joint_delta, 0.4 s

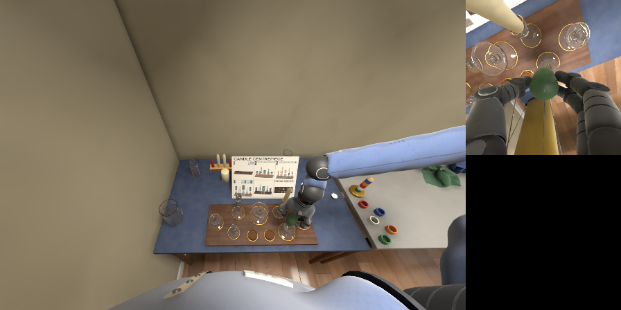R joints 90 56 -127 137 -62 -26 -79, 422 -301 207, 0 0 -100, -45 -89 0, 40, tips 0 -32 176, 15 30 178, -15 30 178. Torso joints 910. Base. Camera 135 -10 985, 68 0 -74, -1 -100 -1

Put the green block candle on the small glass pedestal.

R415530537464518460432485t500519493i500483495m500484496 B500500500
